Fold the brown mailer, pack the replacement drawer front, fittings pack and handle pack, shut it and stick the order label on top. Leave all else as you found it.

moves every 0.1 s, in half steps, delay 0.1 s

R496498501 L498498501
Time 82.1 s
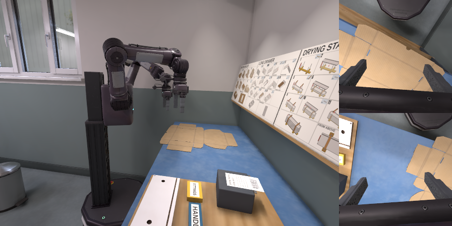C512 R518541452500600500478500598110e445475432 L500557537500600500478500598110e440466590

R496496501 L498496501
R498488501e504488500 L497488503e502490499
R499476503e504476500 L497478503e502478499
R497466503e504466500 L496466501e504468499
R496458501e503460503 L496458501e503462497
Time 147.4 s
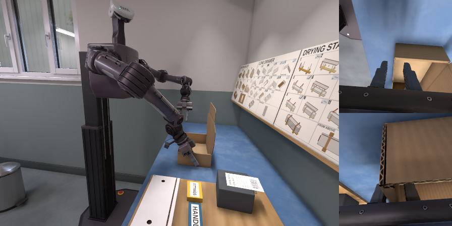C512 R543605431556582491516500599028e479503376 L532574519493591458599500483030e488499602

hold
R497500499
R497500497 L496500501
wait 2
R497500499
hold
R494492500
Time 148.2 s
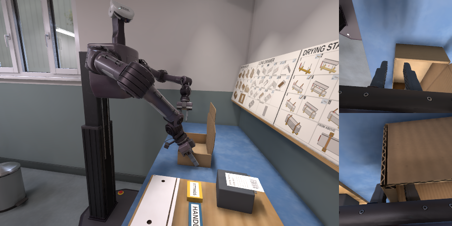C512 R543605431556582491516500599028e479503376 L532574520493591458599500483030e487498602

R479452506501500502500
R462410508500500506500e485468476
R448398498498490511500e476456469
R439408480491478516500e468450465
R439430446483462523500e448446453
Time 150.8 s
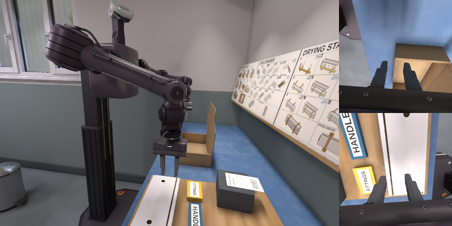C512 R508583375500600500401500517035e443484355 L532574520493591458599500483030e487498602

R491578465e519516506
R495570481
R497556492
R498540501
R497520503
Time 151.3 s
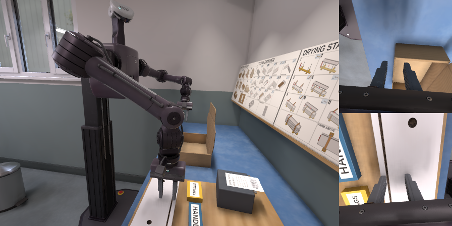C512 R507602368500600500401500517035e448488356 L532574519493591458599500483030e487499602

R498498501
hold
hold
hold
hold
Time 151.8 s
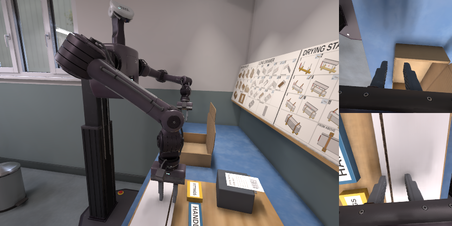C512 R507603368500600500401500517035e448488357 L532574520493591458599500483030e487499602

R494488496
R489480487
R487484475
R486496467
R490506474
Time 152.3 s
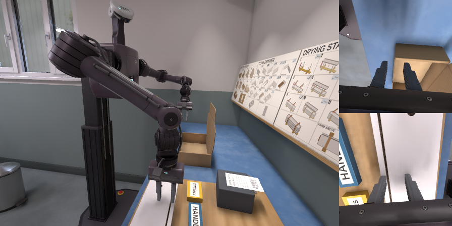C512 R505601364500600500401500517035e445488356 L532574520493591458599500483030e487499602

R495514487
R499518496
R498514501
R498508501
hold
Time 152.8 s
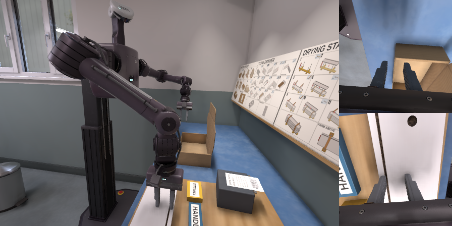C512 R504603361500600500401500517035e445488356 L532574520493591458599500483030e487498602

hold
R478508504
R456510508
R444510510
R444510510
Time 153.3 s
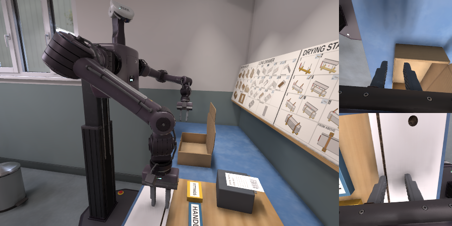C512 R499603362500600500401500517035e442488355 L532574520493591458599500483030e488499602

R443510508
R445510508500500500500
R462510506
R479504501499500498505
R487478500500500487500
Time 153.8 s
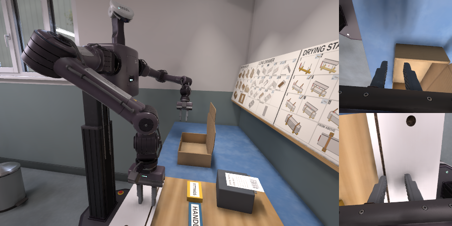C512 R489603364501600500401501517035e431488354 L532574520493591458599500483030e487499602

R488448502501500474514
R470444507501498461500e358484519
R449456512501496451523e343466541 Le504498499
R437466513500496442500
R431470511499498441507
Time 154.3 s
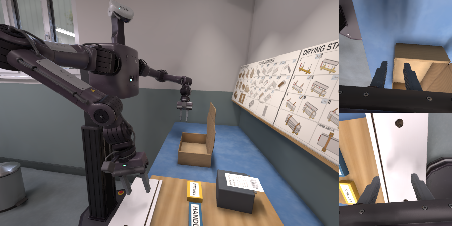C512 R481593365532595501406532515059e402484359 L532574519493591458599500483030e488498602

R444480510500496438500
R458494507500490436506e437502549
R473504502500490449500e467524525
R483510500500494466500e499520498
R488512496498496477500e559494452
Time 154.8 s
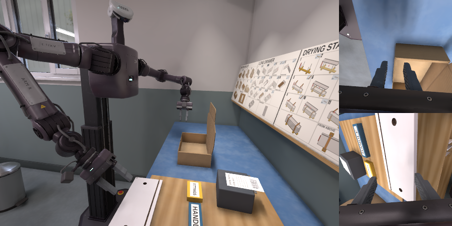C512 R469590367575566504434574511072e378479374 L532574520493591458599500483030e488498602

R490512497497496482500e616486421 Le498504501
R491512503500494483500e643508419
R492512507502496482500e630538443
R492508507501496480503
R496510506500498483500
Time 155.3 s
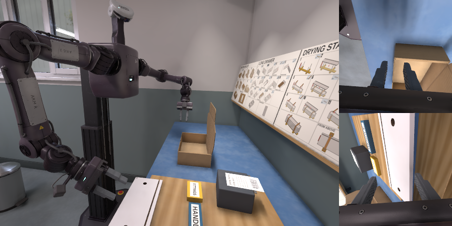C512 R467594366585553507447584508072e405481358 L532574519493591459599500483030e488498602

R501508502500500487500
R503508503500500489500
R503508503500498489500
R503508501498498490500e520542503
R503508501498500490500e508540505
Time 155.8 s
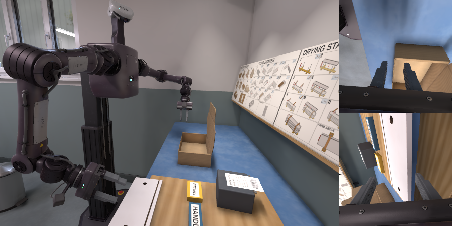C512 R467596367590543509457590507075e420495355 L532574520493591458599500483030e488498602

R503510508500500489500e496538508
R503510508500498489500e482532509
R498508501498498490500e472526510
R500508500498500490500e468522512
R503508503498500490500e471526513
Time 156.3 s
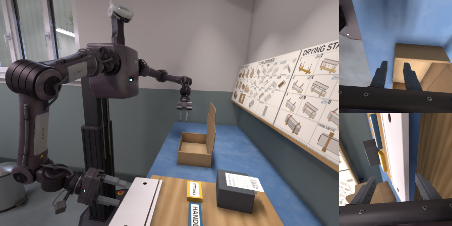C512 R468599367594533510466594506075e417504357 L532574520493591458599500483030e488498602

R500508500498500490500e471526515
R499504496e478518510
R497502497499500498500e489506504
hold
hold
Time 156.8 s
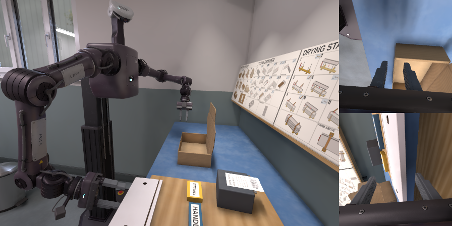C512 R468601367595528510471596505075e411509360 L532574520493591458599500483030e488498602

R503498501
R516500498499496498500
R531502497499494496500
R535502498e494504502
R531500497e492498501
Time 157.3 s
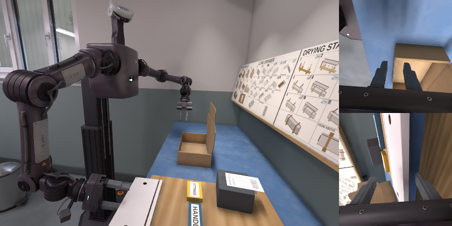C512 R473601366596527512473596504075e411510360 L532574519493591458599500483030e488498602

R515498499
R504496500500500500465
R498490501
R498482501
R498486501
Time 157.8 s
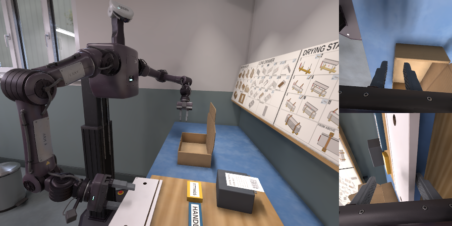C512 R476600366596527512473596504069e411508360 L532574520493591458599500483030e488498602

hold
hold
R499498503499500498460
hold
hold
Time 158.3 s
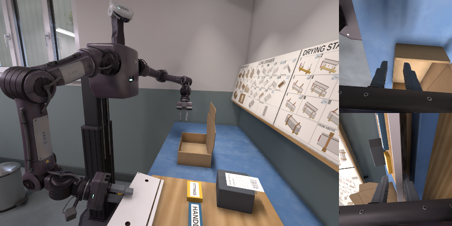C512 R476599366596526512473596504019e411507360 L532574519493591458599500483030e488498602

hold
hold
hold
R525460499501500504500
R557426498500500506500
R584426507500500506500
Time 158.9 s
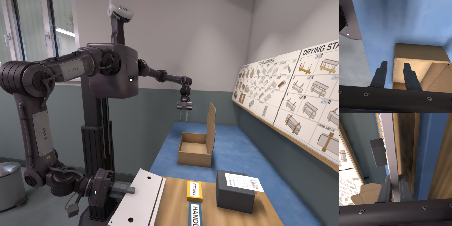C512 R480593365595528512471596504012e412503358 L532574519493591459599500483030e488498602

R594446518502502506500
R597452526501504508500
R594454534502504510500
R578456554502500512500
R561458578502500512500
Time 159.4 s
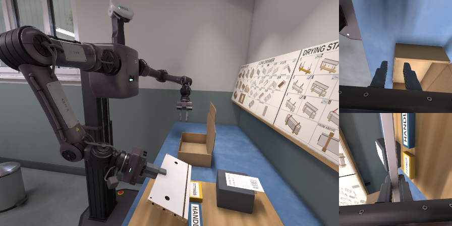C512 R506580372592537510462592507012e417485355 L532574519493591458599500483030e488498602

R549464593502500512500
R544472601502498510500
R539478605502498510500
R534482605503500509500
R531486606503500508500
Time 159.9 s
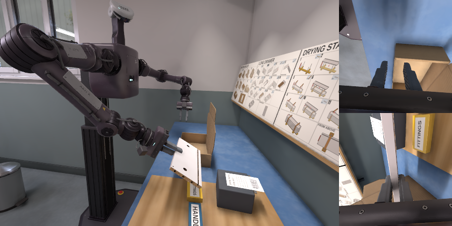C512 R520573398587548511451587508012e418485355 L532574520493591458599500483030e488498602

R528488609503498508500
R526488610503498508500
R524490611503498508500
R524492611503498508500
R525492608503498508500
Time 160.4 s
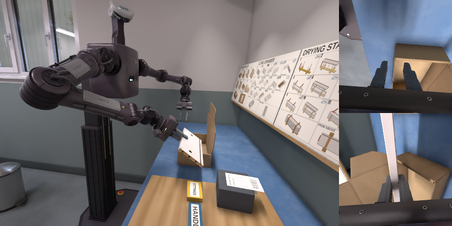C512 R528571428582556512443582509012e422509358 L532574520493591458599500483030e488498602

R526494604501500508500e555598556
R526494599501500508500e562586563
R528494592503498508500e560574565
R528496586503498508500
R527494584503500508500
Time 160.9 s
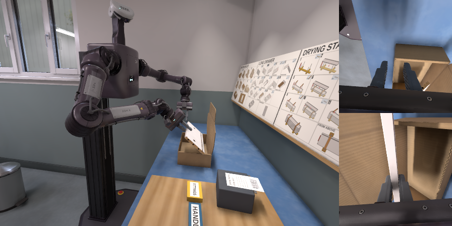C512 R536570455577563513436576510012e437535374 L532574520493591458599500483030e488498602

R525494578503500508500
R514496548
hold
hold
hold
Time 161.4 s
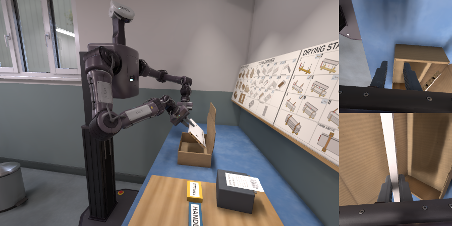C512 R541569469574566514433573511012e448544388 L532574520493591458599500483030e487498602

hold
R498498501
Re511492494
Re527476481
Re537464473
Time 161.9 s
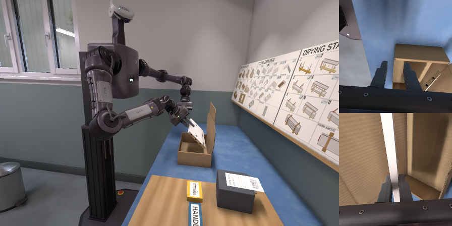C512 R541569469574566514433573511012e448543387 L532574520493591458599500483030e487498602

Re540462475
Re541460478
Re542458480
Re541456485
Re541456489
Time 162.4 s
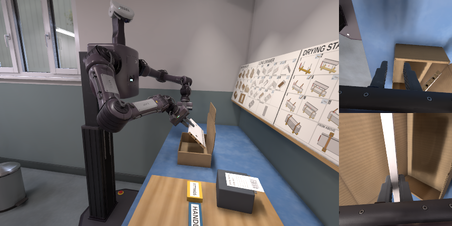C512 R541569469574566514433573511012e459532380 L532574520493591458599500483030e487498602

Re541454491
Re543450495
Re544448497
Re543446501
Re543444506
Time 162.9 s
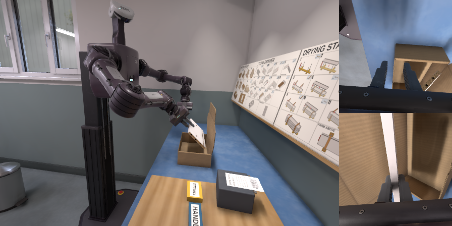C512 R541569468574566514433573511012e471519377 L532574520493591458599500483030e487498602

Re541444508
Re528462507
hold
hold
R499502498
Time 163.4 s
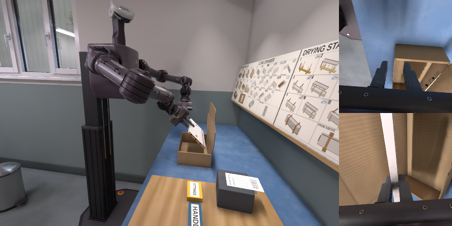C512 R541569469574566514433573511012e479508379 L532574520493591458599500483030e487498602

R505524496499500498500
R511548496500500496500
R513558495
R509558497499500496500
R505548496498500494500
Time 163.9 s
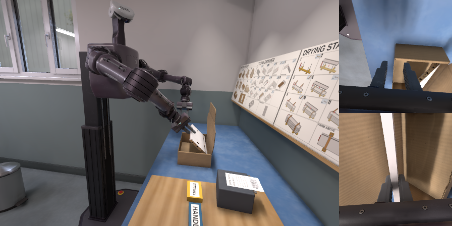C512 R544581468575565514434574511012e481506380 L532574520493591458599500483030e487498602

R501538497500500494500
R501534497499500492500e520496525
R501532497500498494510e520496527
R499518498500500496500
R497504499499500498518
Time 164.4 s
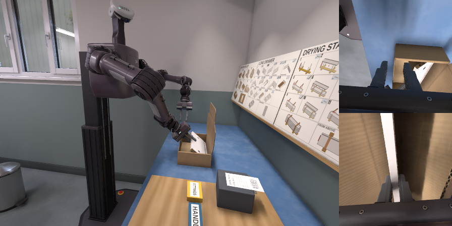C512 R545591468578561514438578510012e487506387 L532574520493591458599500483030e487498602

R497500499499500498500
R501502497500500496527
R506496498
R509486497499500498526
R511482496
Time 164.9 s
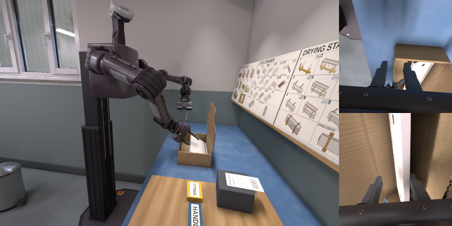C512 R546591468580559514440579510057e488506389 L532574520493591458599500483030e487498602

R511480496500500500515
R511480496
R511480496
R509484497
R506492498501500502500
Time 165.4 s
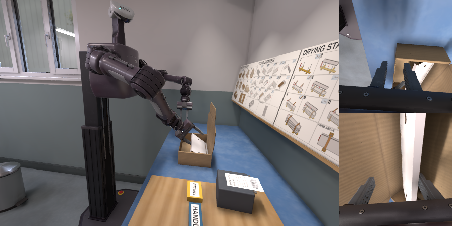C512 R550586467579559513439579510080e487505386 L532574520493591458599500483030e487498602

R502510499504500516500
R498528501505500530500
R495536498505500537500e488532502
R493538498506500538500e500520511
R493540498506500538500e507516519
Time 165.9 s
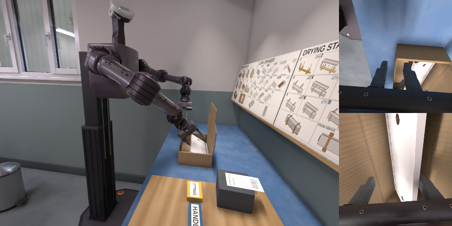C512 R550592467564575516423563512080e483510385 L532574520493591458599500483030e487498602

R491540499506500538500e512514526
R487540500506500538500e515512529
R487534500507500536500e518510532
R487520500505500526500
R487506500501500515500
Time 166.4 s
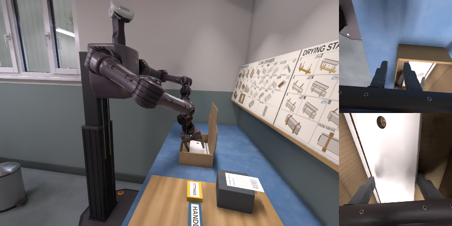C512 R547603467535591521406532515080e486514391 L532574520493591458599500483030e487498602

R485500501502500510500
R485502501501500508500
R487502499501500508500
R487494500502500510500
R487456500502500510500
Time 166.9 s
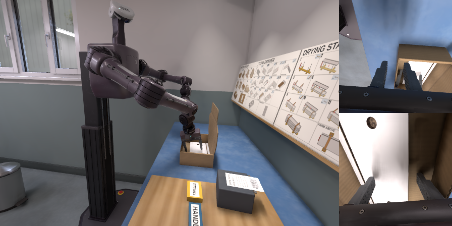C512 R544604468525594522404522515079e487514393 L532574520493591458599500483030e487498602

R485414501502500510496
R485396499501500508500
R485402499500500506500e512454491
R491438499
R496478500501500502500
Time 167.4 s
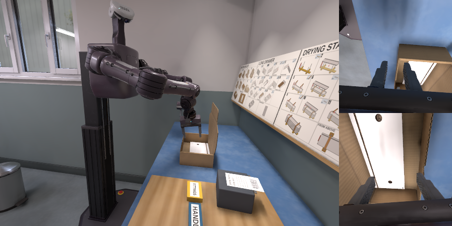C512 R541582468519595523402515516077e489506390 L532574520493591458599500483030e487498602

R497498499
hold
hold
hold
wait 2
R497498497
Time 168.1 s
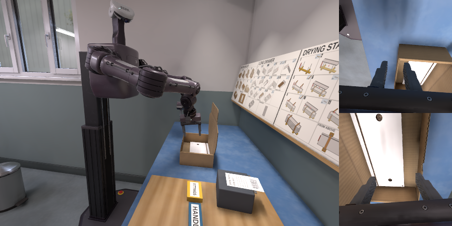C512 R541581468518596523402514516075e489504390 L532574520493591458599500483030e487498602

hold
hold
hold
R495490446493500505500
R495484393486500509503
R491482373486500509500e474464452
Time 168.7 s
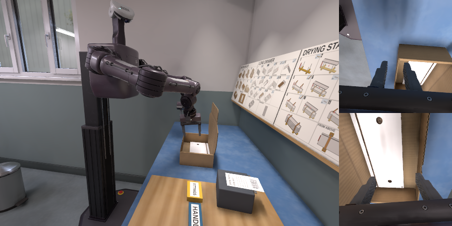C512 R541580464516596521402513515075e488503388 L532574520493591458599500483030e487498602

R487486373485500510500e474452454
R485490373485500510500e477448462
R482494377487500511500e471456462
R476498379490500508500e461470459
R468500380491500505500
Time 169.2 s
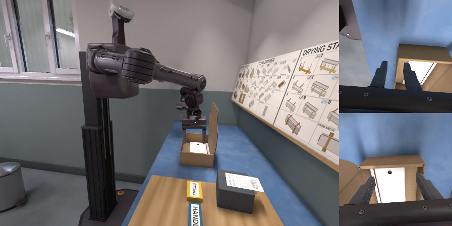C512 R538577429507599508401506514078e480491375 L532574520493591458599500483030e487498602

R464502379493498505500
R467504382494498507500
R477508387494500507500
R491516397493500505500
R501536423
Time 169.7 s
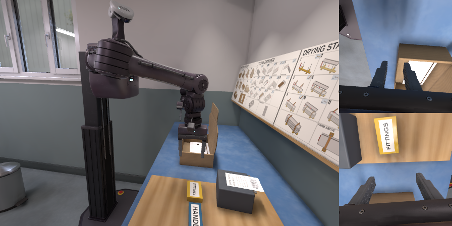C512 R530579397502600502401501513078e466489364 L532574520493591458599500483030e487498602

R507554449
R506566466
R508564476e523520515
R504540488
hold
